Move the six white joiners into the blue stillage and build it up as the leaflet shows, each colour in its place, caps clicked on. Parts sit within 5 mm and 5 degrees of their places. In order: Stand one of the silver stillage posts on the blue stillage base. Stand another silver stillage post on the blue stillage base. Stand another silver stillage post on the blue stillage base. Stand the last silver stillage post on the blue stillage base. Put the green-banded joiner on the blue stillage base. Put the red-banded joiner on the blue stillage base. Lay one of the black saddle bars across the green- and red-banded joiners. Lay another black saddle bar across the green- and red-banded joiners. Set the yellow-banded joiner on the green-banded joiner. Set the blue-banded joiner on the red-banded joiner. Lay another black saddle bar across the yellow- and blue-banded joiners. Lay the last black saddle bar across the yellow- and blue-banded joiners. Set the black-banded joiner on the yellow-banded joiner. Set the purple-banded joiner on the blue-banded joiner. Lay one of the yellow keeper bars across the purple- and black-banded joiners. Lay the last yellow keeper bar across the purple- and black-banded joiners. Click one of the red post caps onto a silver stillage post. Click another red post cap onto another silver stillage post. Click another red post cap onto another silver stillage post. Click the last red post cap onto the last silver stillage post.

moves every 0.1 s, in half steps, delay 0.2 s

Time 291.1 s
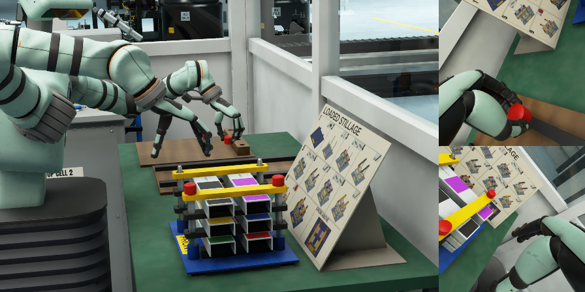C515 R478587588499600500599501516081t513490603i518589604m503590605e384531571 L502622746500600501407499537018t512478604i519448606m503448605e427605800

L517474399498492498500e563490430
L517474399500492500500e562484426
L517476399500492500500
L517476399498492498500
L515474399498492498500
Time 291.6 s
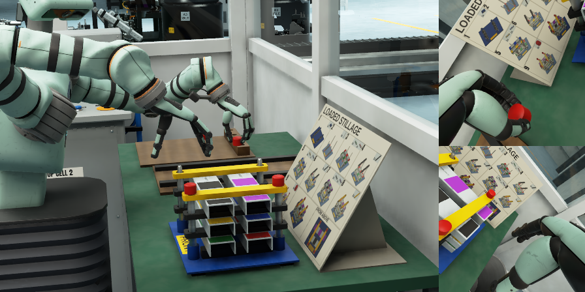C515 R478588588499600500599501516081t513490603i518589604m503590605e384531571 L508616717499600501405499530018t513478604i517447606m503448605e445601783

L515474401498492498500
L517474401498494498500
L517476401500494500500
L517476403500492498500
L515476409498492498500t500485496m501504499
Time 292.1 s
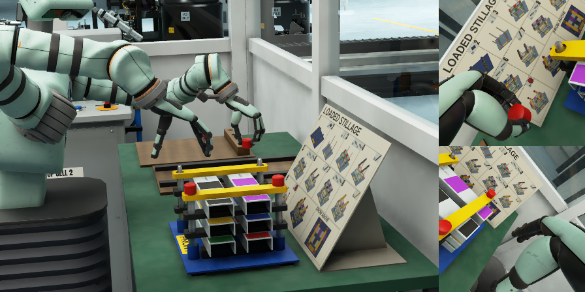C515 R478588588499600500599501516081t513490603i518589604m503590605e384531571 L514610689499600500403499523018t513478604i517447606m503448605e457593759

L514478417498494498500
L514478423498494498500
L511480431498494498500
L507488458
L501494488
